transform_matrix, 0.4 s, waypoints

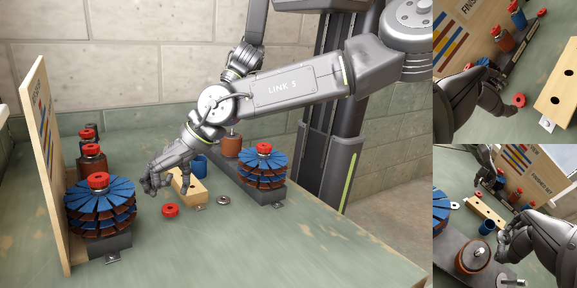R 332 -12 120, 3 7 -100, 100 5 4, 15, tips 14 19 91, 14 58 92, 5 37 54, -8 34 49, -18 33 44. L 518 150 62, 0 -1 -100, -91 41 0, 45, tips 13 -10 105, 20 -68 105, 6 -68 105, -8 -34 56, -18 -33 50. Base. Camera 658 595 358, -44 -81 -39, -88 46 4
right matrix: -0.057 0.998 0.034 0.332 0.996 0.054 0.067 -0.012 0.065 0.038 -0.997 0.120; gripper: 0.015; thumb: 0.014 0.019 0.091; index: 0.014 0.058 0.092; middle: 0.005 0.037 0.054; ring: -0.008 0.034 0.049; little: -0.018 0.033 0.044
left matrix: -0.412 -0.911 -0.002 0.518 -0.911 0.412 -0.005 0.150 0.006 0.000 -1.000 0.062; gripper: 0.045; thumb: 0.013 -0.010 0.105; index: 0.020 -0.068 0.105; middle: 0.006 -0.068 0.105; ring: -0.008 -0.034 0.056; little: -0.018 -0.033 0.050
base: 0.000 0.000 0.000

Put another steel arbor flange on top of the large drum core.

right matrix: -0.234 0.972 0.010 0.291 0.970 0.233 0.074 0.010 0.070 0.027 -0.997 0.128; gripper: 0.001; thumb: 0.014 0.025 0.088; index: 0.015 0.049 0.088; middle: 0.005 0.038 0.053; ring: -0.009 0.035 0.047; little: -0.018 0.034 0.043
left matrix: -0.411 -0.911 -0.002 0.519 -0.911 0.411 -0.005 0.150 0.006 0.000 -1.000 0.062; index: 0.020 -0.069 0.105; little: -0.018 -0.033 0.051
base: 0.001 0.000 0.001
